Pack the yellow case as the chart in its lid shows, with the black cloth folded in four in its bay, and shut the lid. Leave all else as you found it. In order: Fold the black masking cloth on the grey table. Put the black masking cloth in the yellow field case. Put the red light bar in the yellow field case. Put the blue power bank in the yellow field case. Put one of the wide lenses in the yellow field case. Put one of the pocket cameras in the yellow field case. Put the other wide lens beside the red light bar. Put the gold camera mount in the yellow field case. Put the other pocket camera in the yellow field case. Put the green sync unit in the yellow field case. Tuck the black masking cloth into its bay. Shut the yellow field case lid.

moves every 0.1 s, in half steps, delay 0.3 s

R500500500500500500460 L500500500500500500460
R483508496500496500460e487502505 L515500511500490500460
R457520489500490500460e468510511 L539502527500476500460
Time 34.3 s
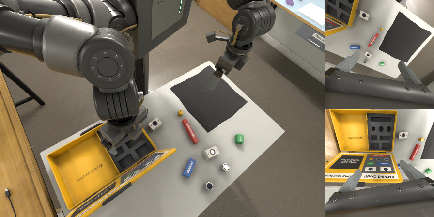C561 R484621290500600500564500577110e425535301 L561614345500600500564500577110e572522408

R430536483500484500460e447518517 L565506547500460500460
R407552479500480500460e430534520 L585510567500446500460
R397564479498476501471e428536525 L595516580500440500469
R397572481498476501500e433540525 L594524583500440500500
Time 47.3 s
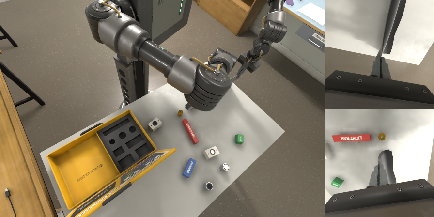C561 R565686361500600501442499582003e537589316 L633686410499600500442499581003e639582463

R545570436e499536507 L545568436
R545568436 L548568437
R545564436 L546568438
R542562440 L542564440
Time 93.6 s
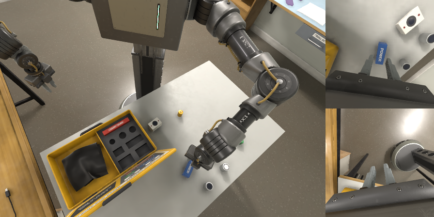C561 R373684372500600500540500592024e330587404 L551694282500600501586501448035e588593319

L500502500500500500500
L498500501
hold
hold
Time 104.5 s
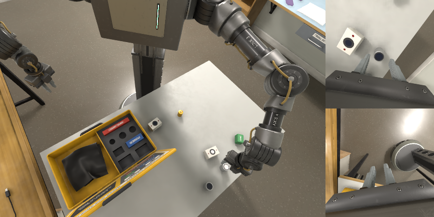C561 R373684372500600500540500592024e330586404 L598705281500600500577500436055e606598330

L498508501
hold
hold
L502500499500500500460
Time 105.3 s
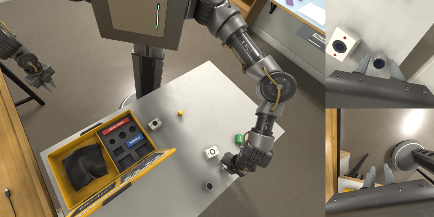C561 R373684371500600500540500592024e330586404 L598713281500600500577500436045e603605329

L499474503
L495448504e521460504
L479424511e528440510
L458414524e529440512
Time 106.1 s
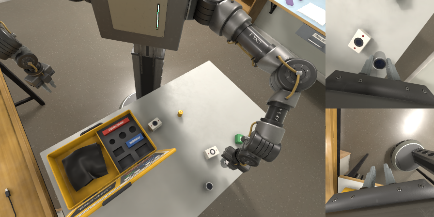C561 R373684371500600500540500592024e330586404 L591696285500600499577499436035e609593332

L389500545501504502500
L390496549501506502500
L393492554500506500500e448502467
L396490557500506500500e443498467
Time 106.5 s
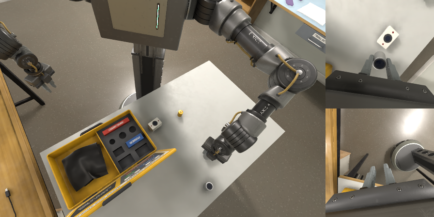C561 R373684371500600500540500592024e330586404 L571694292501600500576499435035e605591329

L400484562501506502500
L403480563503508501500
L401484560502510499500
L394486552500510500500e406498465
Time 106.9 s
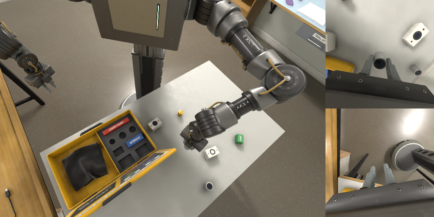C561 R373684371500600500540500592024e330587404 L544692306500600499572499431035e595592323

L389490545500508500500
L388494537500508500500
L385498531500510500500
L385500525501510502500
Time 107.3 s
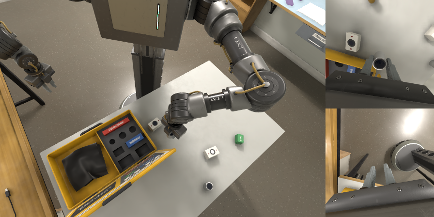C561 R373684372500600500540500592024e330587404 L525689317500600500568500427035e578592316

L385500525501508502500e383504498
L391506523500508500500e386504505
L407524521500506500500
L427544517501504502500
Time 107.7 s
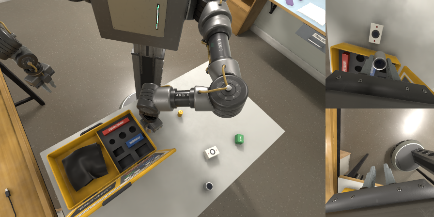C561 R373684371500600500540500592024e330587404 L500689324500600500563500422035e553595312

L461550509
L484548504
L496528502498500501500
hold
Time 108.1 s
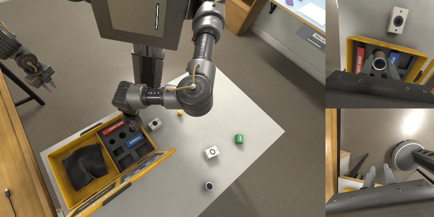C561 R373684372501600500540500592024e330587404 L478695329500600501559500419035e532599314

L500500500
hold
hold
hold
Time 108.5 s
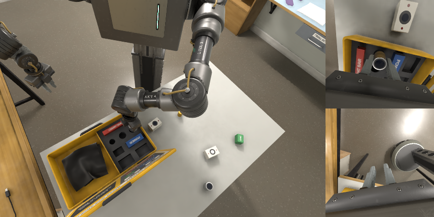C561 R373684371500600500540500592024e330587404 L477700329500600500559500419035e529604316

hold
hold
L498502501
L498508501
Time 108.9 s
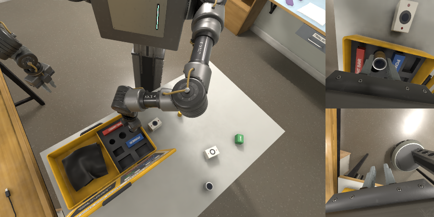C561 R373684371500600500540500592024e330587404 L477701329500600500559500419035e530604316

L498512501
L498512501
L501510502
L501510502
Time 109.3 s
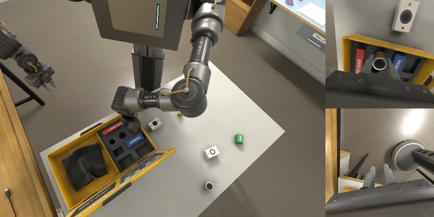C561 R373684372500600500540500592024e330587404 L477702329500600500559500420035e529605316

L500510500
L500510500
L500510500
L500510500
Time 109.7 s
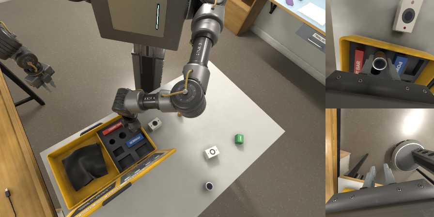C561 R373684371500600500540500592024e330587404 L477704329500600500559500419035e529607316

L502510499
L503512501
L501512502
L500510500
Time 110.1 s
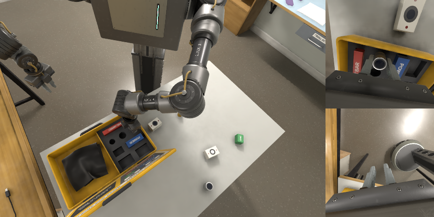C561 R373684371500600500540500592024e330587404 L477707329500600500559500419035e529609317

L500508500
L500504500
L500500500
hold
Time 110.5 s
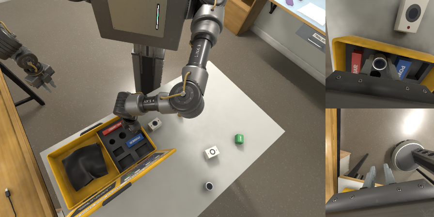C561 R373684371500600500540500592024e330587404 L477709329500600500559500419035e529611317

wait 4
L500500500500500500530
hold
hold
hold
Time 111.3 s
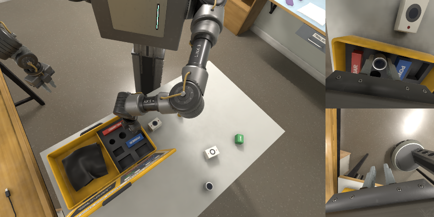C561 R373684372500600500540500592024e330587404 L477709329500600500559500419035e528611318

hold
hold
L500494500
L500470500500502500500
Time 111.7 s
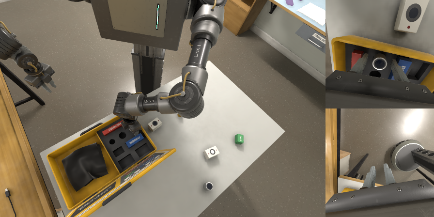C561 R373684371500600500540500592024e330587404 L477709329500600500559500419065e528611318

L504444500500506500500
L517424504497522497500
L528422510495540493500e497416486
L537446511494552491500e488418492
L541476511494558490500e492448497
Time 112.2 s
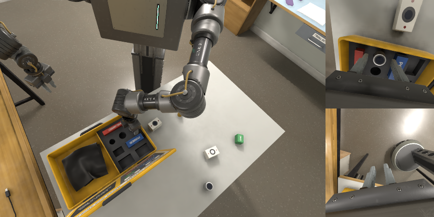C561 R373684371500600500540500592024e330587404 L477703329500600500558500418065e529607316

L542492513495560487500
L544496512497560486500
L544498512497558486500
L541498511497558486500
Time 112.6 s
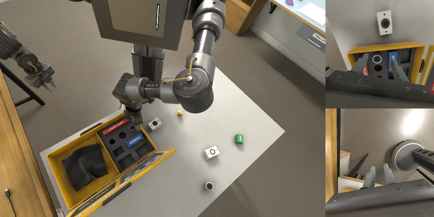C561 R373684372500600500540500592024e330587404 L484691331504600494525493403065e529592314

L542498513498558486500
L542498513498558484500
L542498513500558483500e483488505
L541502511501556482500
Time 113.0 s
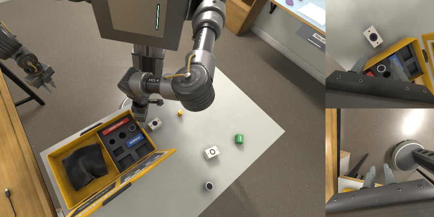C561 R373684371500600500540500592024e330587404 L493691334510599488480490403065e528589314

L539520510501552482500
L532538511500544485500
L520548507500526489500
L507548501
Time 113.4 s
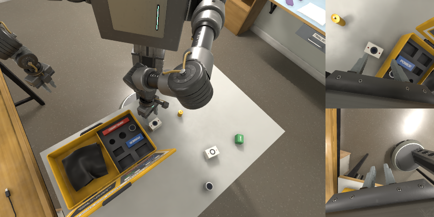C561 R373684371500600500540500592024e330587404 L502691336516597481439495421065e525587315

L502530499
hold
hold
L501498502500500500521
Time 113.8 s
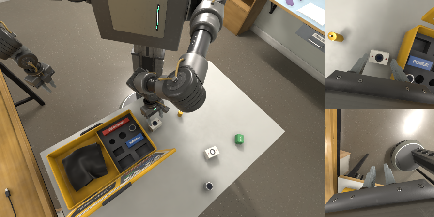C561 R373684371500600500540500592024e330587404 L507699338519596478423501436065e523596316

hold
hold
hold
L500500500
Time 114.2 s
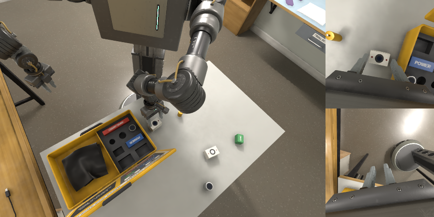C561 R373684372500600500540500592024e330587404 L507701338519596478423501436070e523597316

L500516500498502501500
L501538497500506500500
L503550497500506500500
L502550499
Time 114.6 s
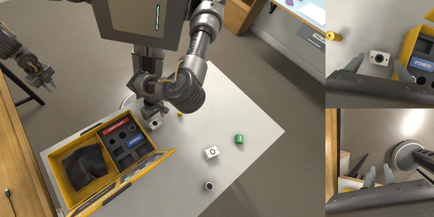C561 R373684371500600500540500592024e330587404 L507701338519596478423501436086e523597316

L500534500
L500514500
hold
hold
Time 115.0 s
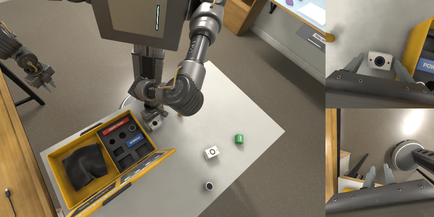C561 R373684371500600500540500592024e330587404 L507710337519596477421501438086e524605317

L500500500501500502460
L502500499501500502460e500492500
L502500499500500500460e494494502
L500500500500500500460
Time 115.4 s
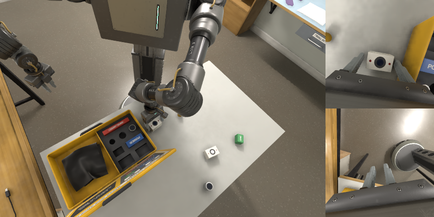C561 R373684372500600500540500592024e330587404 L507712337519596477421500438086e524607318

L499500503500500500490
L500486500500500500490
L502464495500500500490
L503436490
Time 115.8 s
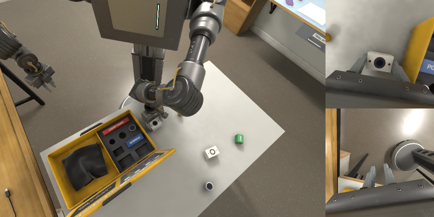C561 R373684372500600500540500592024e330587404 L507712337518596477421500438068e524606318

L501408487
L493404473500502500500
L481416454
L476444430499504498500e519436494
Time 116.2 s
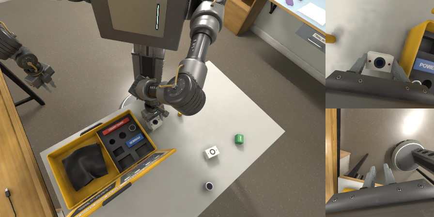C561 R373684371500600500540500592024e330587404 L508705336518596477421500438068e525600316

Re500502500 L475476407e522462495
L469500396500504500500e520486496
L456510397e500506500
L454520413e482520503
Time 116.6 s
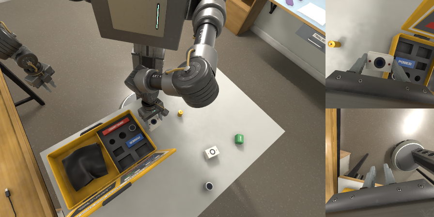C561 R373684372501600500540500592024e330586404 L504687327518596477420500440068e528583314

Re501496497 L459542437498502501500e476542505
L472552464e484560504
L487552488e497556503
L498536501
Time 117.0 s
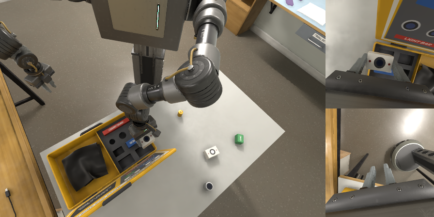C561 R373684371500600500540500592024e330587404 L496689305518596477419501441068e529583314

L501516502
hold
L499498503
hold
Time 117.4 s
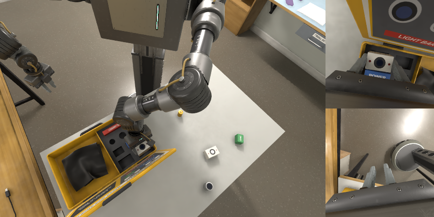C561 R373684371500600500540500592024e330587404 L492699300517596476419500442068e526593315

hold
hold
L500502500
L499506498500502500500
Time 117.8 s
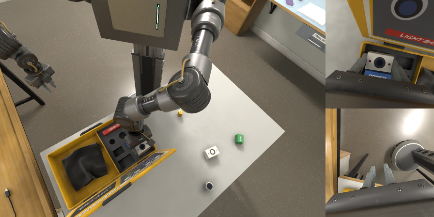C561 R373684371501600500540500592024e330587404 L492700301517596476419500442068e526594315

L501510497
L501510497500502500500
L501512497
L500512500
L501510502
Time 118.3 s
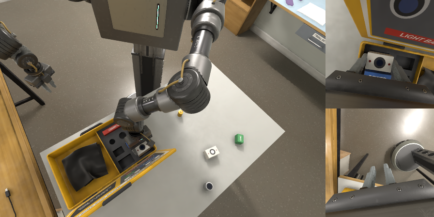C561 R373684371500600500540500592024e330587404 L492701300517596476418500443068e526595315

L500508500
L498512501
L497512499
L497512499
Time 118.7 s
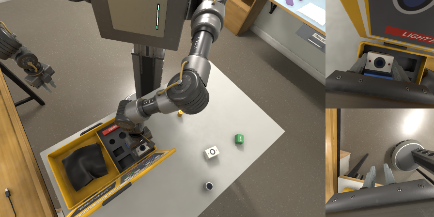C561 R373684371500600500540500592024e330587404 L492703300517596476418500443068e526597315

L497510499
L497510499
L497510499
L497510499e507518501
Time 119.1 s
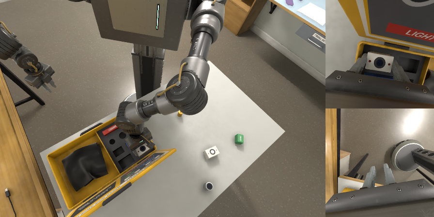C561 R373684371500600500540500592024e330587404 L492706300517596476418501443068e525599316

L498506501e509516501
L500500500e496494500
Le489490500
hold
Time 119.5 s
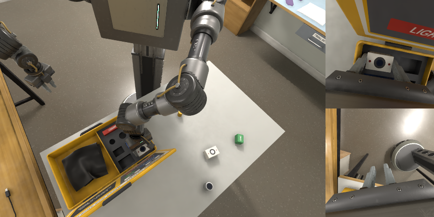C561 R373684372500600500540500592024e330587404 L492708300517596476418500443068e526601316

hold
hold
hold
L497500499500500500510
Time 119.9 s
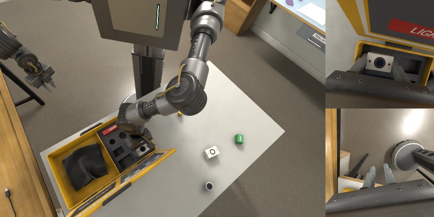C561 R373684371500600500540500592024e330587404 L492708300517596476418500443068e526601316

L497500499500500500504
L497492499
L502468499
L510442503
L529422512500502500500
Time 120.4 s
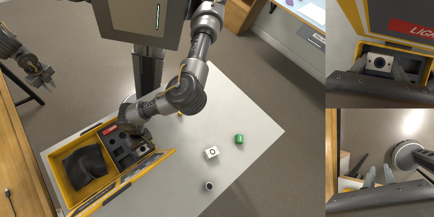C561 R373684372500600500540500592024e330587404 L492708300517596476418500443072e525601316

L554416521502506499500
L581440534502508499500
L601468541502510499500
L613486538502512499500e599474494
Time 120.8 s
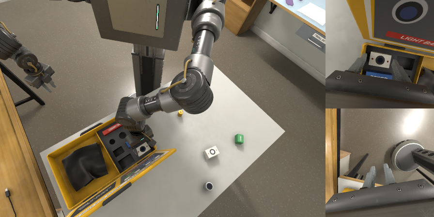C561 R373684371501600500540500592024e330587404 L495697301517596476417500444072e530592314

L614492521502512499500
L613496491502512499500
L607496461500510500500e639510517
L594498434500508500500
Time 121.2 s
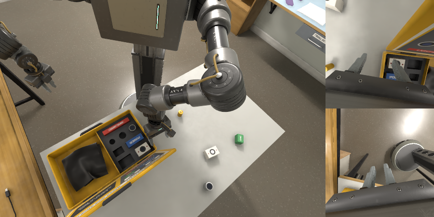C561 R373684371501600500540500592024e330587404 L515688309515596475413500450072e549583312

L584500414500508500500
L576498405500508500500e584512526
L569500405500506500500e565518523
L571504404500506500500
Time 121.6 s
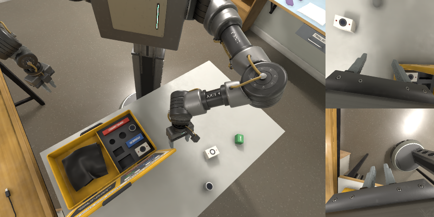C561 R373684372501600500540500592024e330586404 L537687302513596474410501457072e576583315

L572506406498506501500
L575510407498504501500
L572518412498504501500
L561536428498504501500e498538501
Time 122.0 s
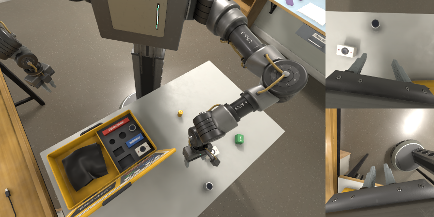C561 R373684371501600500540500592024e330586404 L553687281511596474408501462072e590585320

L545550447e491550499
L525554472
L510546492
L500526500
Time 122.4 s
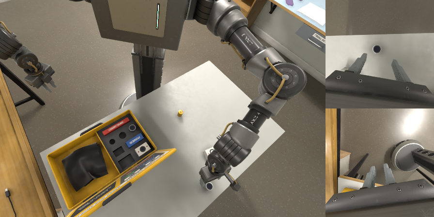C561 R373684371500600500540500592024e330587404 L569692262510596473406500465072e592590321

hold
hold
L498500501
hold
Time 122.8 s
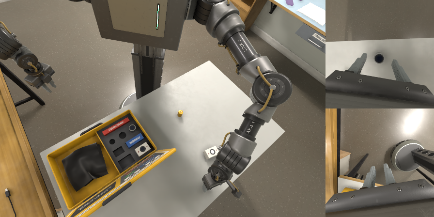C561 R373684371500600500540500592024e330587404 L573701259510596473406500465072e590598321

hold
hold
L498524501500502500482
L498546501
L498554501
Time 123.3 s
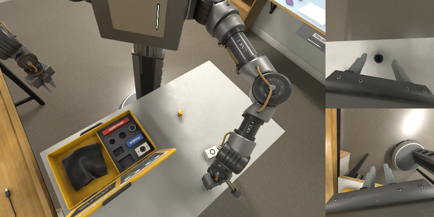C561 R373684371500600500540500592024e330587404 L572701259510596473406500465072e590598321

L499544498
L500528500
hold
hold
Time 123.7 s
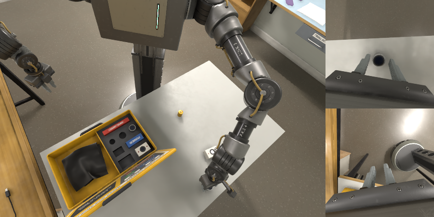C561 R373684371500600500540500592024e330587404 L572710259510596473406500466054e587603321

hold
L500500500500498500460
L500500500500498500460
L500500500500500500460
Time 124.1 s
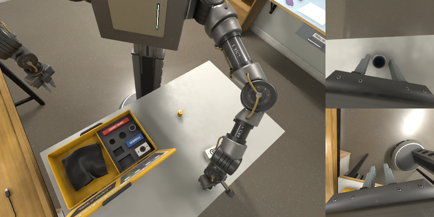C561 R373684372500600500540500592024e330587404 L572712259510596473406500466054e586606321

L500500500500502500463
L500494500
L499472503
L495446504
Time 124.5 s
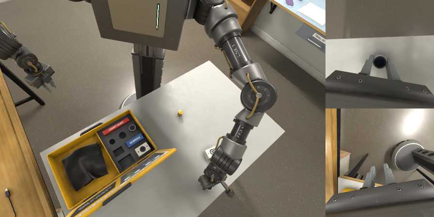C561 R373684371500600500540500592024e330587404 L572712259510596473406500465035e586606321

L482420520500502500500
L465410540501508502500
L446428563502512504500e532442509
L430458582504516505500
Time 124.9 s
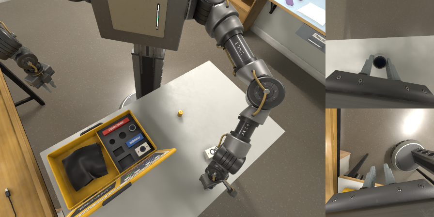C561 R373684371500600500540500592024e330587404 L571705259510596473406500466035e588602321

L423478592504520505500
L421486593502522506500
L422488594502522504500
L423486596502524504500
